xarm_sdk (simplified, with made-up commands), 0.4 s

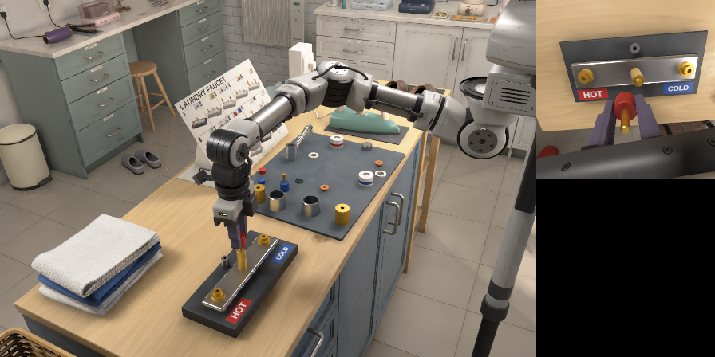R 621 456 162, -1 -2 -100, 21 -98 1, 26. Base. Camera 106 1108 838, 46 -70 -54, -85 -52 -5
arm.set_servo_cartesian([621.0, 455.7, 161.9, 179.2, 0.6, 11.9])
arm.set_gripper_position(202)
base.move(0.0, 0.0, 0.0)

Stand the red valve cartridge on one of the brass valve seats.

arm.set_servo_cartesian([631.7, 531.0, 111.4, 179.3, 0.2, 4.0])
arm.set_gripper_position(0)
base.move(-0.1, 0.0, 0.0)
